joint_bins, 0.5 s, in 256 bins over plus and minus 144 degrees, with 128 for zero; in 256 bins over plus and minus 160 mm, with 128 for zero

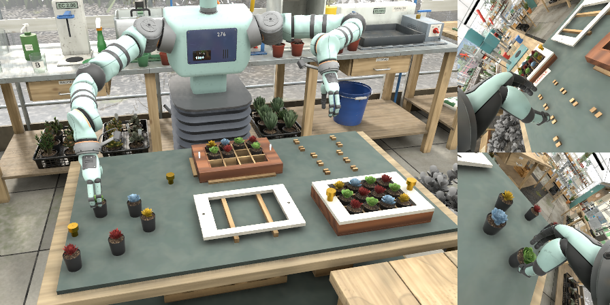R joints 63 55 -46 52 84 -60 24, 682 -411 70, 0 0 -100, 100 -1 0, 46, tips 13 10 104, 18 68 105, 3 68 105. L joints 62 86 -50 121 85 -77 79, 500 300 173, 0 1 -100, -100 0 0, 50, tips 13 -8 105, 18 -71 106, 4 -70 106. Torso joints 236. Base. Camera 1617 -262 699, -85 18 -49, 21 98 0

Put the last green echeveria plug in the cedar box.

127 127 128 127 127 129 127 93 128 131 128 128 122 128 128 122 128 128 128 128 128 128 128 128 157 128 128 128 128 128 128 128 128 128 128 128 128 128
